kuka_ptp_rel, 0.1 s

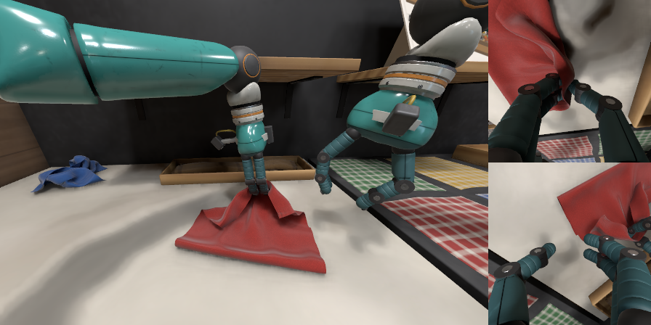R joints 68 71 -57 119 89 -75 9, 409 -189 109, 7 24 -97, 60 77 23, 37, tips 0 -28 145, 12 27 146, -12 27 146. L joints 84 16 -61 62 77 -85 -137, 514 -72 60, -3 -18 -98, 96 -27 2, 0, tips 0 5 147, 12 -5 148, -12 -6 147. Torso joints 478. Base. Head -5 22. Camera 200 -8 250, 92 -8 -38, -9 -100 0

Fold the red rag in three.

L: PTP_REL {A1 -0.03, A2 0.01, A3 -0.01, A4 0.05, A5 -0.01, A6 0.00, A7 0.03}
